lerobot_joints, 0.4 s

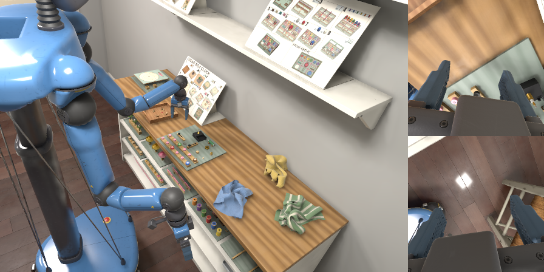R joints 45 5 119 0 -109 -45, 372 -507 909, 19 -18 -97, -2 -98 18, 94. L joints 11 24 89 0 -112 52, 565 313 887, 2 1 -100, 89 -45 2, 72. Torso joints 673. Base. Camera 169 -1052 1862, 30 73 -61, 95 -31 10
{"right_j1.pos": 44.9, "right_j2.pos": 5.1, "right_j3.pos": 118.6, "right_j4.pos": 0.0, "right_j5.pos": -108.6, "right_j6.pos": -45.0, "right_grip.pos": 100, "left_j1.pos": 11.3, "left_j2.pos": 24.3, "left_j3.pos": 88.5, "left_j4.pos": -0.2, "left_j5.pos": -111.6, "left_j6.pos": 52.0, "left_grip.pos": 77, "t1.pos": 673.2, "forward.pos": 0.0, "left.pos": 0.0, "turn_left.pos": 0.0}

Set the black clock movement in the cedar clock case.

{"right_j1.pos": 44.9, "right_j2.pos": 5.1, "right_j3.pos": 118.6, "right_j4.pos": 0.1, "right_j5.pos": -108.6, "right_j6.pos": -45.0, "right_grip.pos": 100, "left_j1.pos": 5.1, "left_j2.pos": 29.4, "left_j3.pos": 80.2, "left_j4.pos": 0.1, "left_j5.pos": -108.6, "left_j6.pos": 75.8, "left_grip.pos": 77, "t1.pos": 673.2, "forward.pos": 0.0, "left.pos": 0.0, "turn_left.pos": 0.0}
